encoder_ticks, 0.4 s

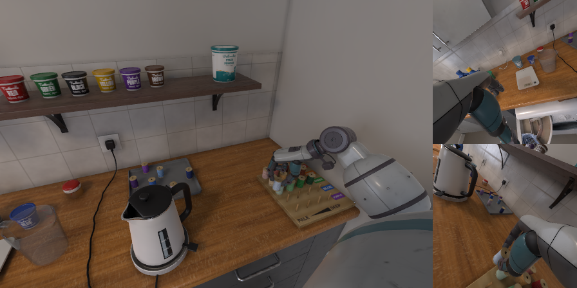R joints -16 45 49 116 77 -77 -26, 417 -607 119, 11 4 -99, 94 32 11, 13, tips 21 35 153, 24 80 155, 9 56 79. L joints 9 66 34 134 72 -98 29, 447 455 326, 0 0 -100, -100 0 0, 119, tips 21 14 152, 30 -130 154, 6 -130 154. Torso joints 553. Base. Head -39 32. Camera 119 -57 632, 66 -54 -52, -64 -77 0
1869,2564,2601,3371,2928,1166,1747,13,21,35,153,24,80,155,9,56,79,2150,2798,2440,3577,2868,931,2374,119,21,14,152,30,-130,154,6,-130,154,553,0,0,2048,1599,2407

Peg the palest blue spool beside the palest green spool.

1829,2531,2665,3366,2950,1140,1699,0,23,45,151,25,70,152,9,56,79,2150,2801,2437,3576,2868,932,2375,119,21,14,152,30,-130,154,6,-130,154,553,0,0,2048,1599,2407
